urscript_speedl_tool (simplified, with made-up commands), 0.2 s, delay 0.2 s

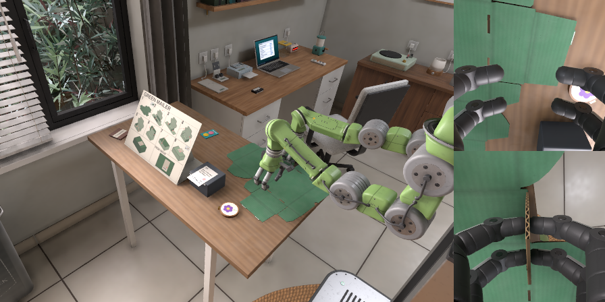R 379 922 1169, 0 100 0, 76 0 65, 0, tips 18 -8 130, 18 6 130, -18 6 130, -18 -8 130. L 220 823 892, 0 100 0, -67 0 -74, 46, tips 18 31 131, 18 -31 131, -18 -31 131, -18 31 131. Base. Camera 953, 4 60 80, 100 -7 0

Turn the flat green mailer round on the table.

right: speedl(in_tool([-0.002, -0.010, 0.000, 0.00, 0.00, -0.03]), a=5)
right: rq_move(255)
right: set_thumb([0.000, 0.000, 0.000])
right: set_index([0.000, 0.000, 0.000])
right: set_middle([0.000, 0.000, 0.000])
right: set_ring([0.000, 0.000, 0.000])
left: speedl(in_tool([0.000, 0.000, 0.000, 0.00, 0.00, 0.00]), a=5)
left: rq_move(162)
left: set_thumb([0.000, 0.000, 0.000])
left: set_index([0.000, 0.000, 0.000])
left: set_middle([0.000, 0.000, 0.000])
left: set_ring([0.000, 0.000, 0.000])
set_base([0.000, 0.000, 0.00])
